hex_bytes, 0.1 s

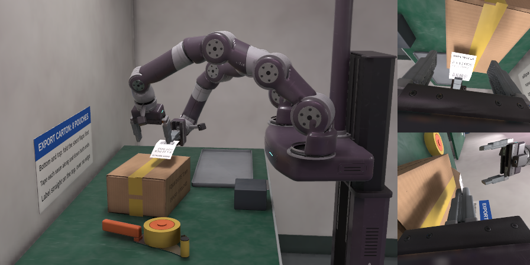R -104 452 1767, -27 11 -96, -3 -99 -11, 0. L -148 399 1600, 12 91 39, -96 1 28, 94. Base. Camera 658, 0 23 97, 100 0 0

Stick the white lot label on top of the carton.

809806803800800800FFF8007F87FE800800800000800800800
